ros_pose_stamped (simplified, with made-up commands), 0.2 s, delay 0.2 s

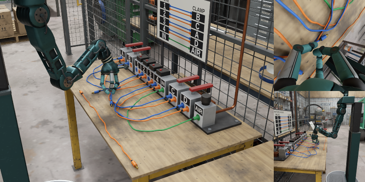R 409 43 876, -19 -51 -84, -88 -28 37, 10, tips 0 -14 153, -10 -6 133, -13 7 152. Base. Camera -87 -1374 1605, 37 82 -44, 91 -42 -2
pose: {position: {x: 0.4094, y: 0.0434, z: 0.8763}, orientation: {x: 0.798, y: -0.532, z: 0.066, w: 0.277}}
gripper: {position: 0.0102}
thumb: {thumb_x: 0.0000, thumb_y: -0.0139, thumb_z: 0.1528}
index: {index_x: -0.0101, index_y: -0.0058, index_z: 0.1333}
middle: {middle_x: -0.0126, middle_y: 0.0073, middle_z: 0.1524}
base: {forward: 0.0000, left: 0.0000, turn_left: 0.000}

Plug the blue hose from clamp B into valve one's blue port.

pose: {position: {x: 0.4101, y: 0.0396, z: 0.8697}, orientation: {x: 0.794, y: -0.537, z: 0.065, w: 0.279}}
thumb: {thumb_x: 0.0000, thumb_y: -0.0148, thumb_z: 0.1528}
index: {index_x: -0.0091, index_y: -0.0050, index_z: 0.1342}
middle: {middle_x: -0.0128, middle_y: 0.0067, middle_z: 0.1524}
